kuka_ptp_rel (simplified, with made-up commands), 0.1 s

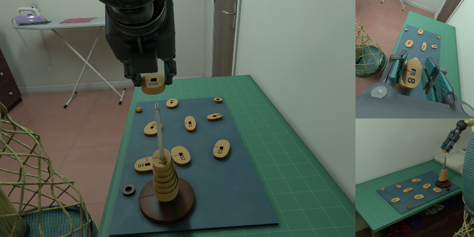R joints 133 58 26 116 -24 -38 -85, 636 -240 351, 2 71 -70, 100 -4 -1, 42. Torso joints 818. Camera 653 -638 498, 5 84 -54, 99 -9 -5

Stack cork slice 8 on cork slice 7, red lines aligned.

PTP_REL {A1 -0.49, A2 -0.04, A3 0.13, A4 -0.12, A5 -0.01, A6 0.10, A7 -0.32}
GRIP(36.2)
